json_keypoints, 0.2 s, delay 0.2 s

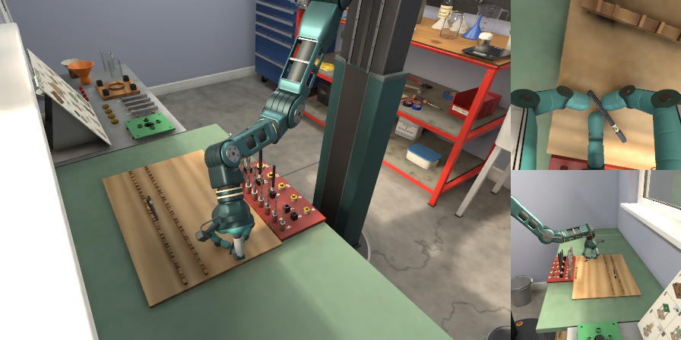R 507 288 7, 0 1 -100, -16 -99 -1, 16, tips 0 -17 136, 14 8 136, -14 8 136. Base. Camera 715 791 657, -37 -71 -60, -89 45 1
{"arm": {"points": [507.5, 287.2, 126.8, 510.3, 305.9, 6.9, 504.5, 270.0, 6.7], "thumb": [0.0, -16.5, 136.3], "index": [14.4, 8.3, 136.2], "middle": [-14.2, 8.2, 136.3]}, "base": [0.0, 0.0, 0.000]}

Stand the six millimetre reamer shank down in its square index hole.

{"arm": {"points": [507.4, 287.1, 126.6, 509.5, 301.4, 6.7, 505.2, 274.4, 6.5], "thumb": [0.0, -11.5, 136.3], "index": [10.3, 6.3, 136.2], "middle": [-10.2, 6.2, 136.3]}, "base": [0.1, 0.0, 0.000]}
